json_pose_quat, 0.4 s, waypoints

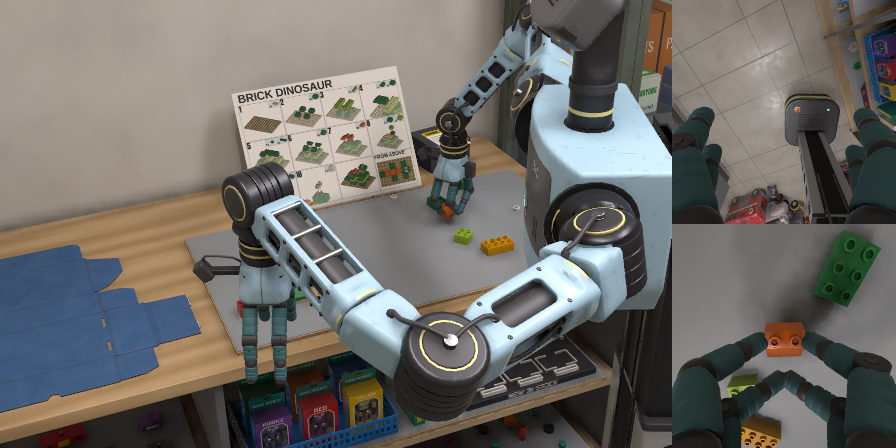R 200 -591 51, 0 0 -100, -58 -81 0, 24, tips 19 -19 129, 19 21 131, -19 5 126, -19 -5 126. L 489 227 297, 0 0 -100, 0 -100 0, 112, tips 19 66 131, 19 -66 131, -19 -66 131, -19 66 131. Base. Camera 322 1175 1012, 7 -87 -49, -100 -6 -4
{"right": {"position": [0.200, -0.591, 0.051], "rotation": [0.002, 0.952, -0.306, 0.000], "gripper": 0.024, "thumb": [0.019, -0.019, 0.129], "index": [0.019, 0.021, 0.131], "middle": [-0.019, 0.005, 0.126], "ring": [-0.019, -0.005, 0.126]}, "left": {"position": [0.489, 0.227, 0.297], "rotation": [0.001, -1.000, 0.000, 0.001], "gripper": 0.112, "thumb": [0.019, 0.066, 0.131], "index": [0.019, -0.066, 0.131], "middle": [-0.019, -0.066, 0.131], "ring": [-0.019, 0.066, 0.131]}, "base": [0.000, 0.000, 0.000]}

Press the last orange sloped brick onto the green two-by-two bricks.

{"right": {"position": [0.292, -0.509, 0.156], "rotation": [0.006, 0.923, -0.385, -0.003], "gripper": 0.010, "thumb": [0.019, 0.010, 0.114], "index": [0.019, -0.025, 0.100], "middle": [-0.019, -0.025, 0.102], "ring": [-0.019, 0.025, 0.102]}, "left": {"position": [0.489, 0.228, 0.297], "rotation": [0.000, -1.000, 0.000, 0.001]}}
